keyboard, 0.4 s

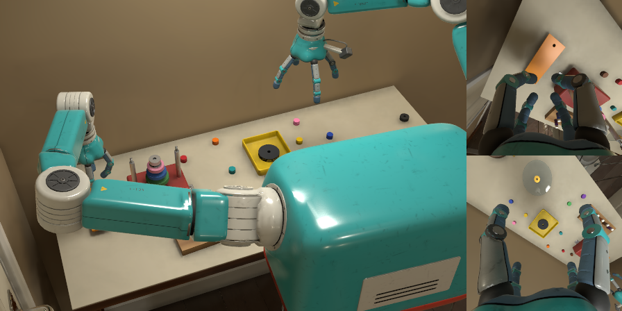R 168 925 1167, 0 100 0, -97 0 -26, 126, tips 0 -73 123, 72 0 123, 0 72 123, -72 0 123. L -338 1096 1021, 1 100 1, -20 0 98, 35, tips 0 24 123, 24 0 123, 0 -24 123, -24 0 123. Base. Camera 1230, 0 71 70, 100 0 0

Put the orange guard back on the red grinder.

L> a7 f43 s2 k1 q43 z51 thumb 0 28 0 index 28 0 0 middle 0 -28 0 ring -28 0 0
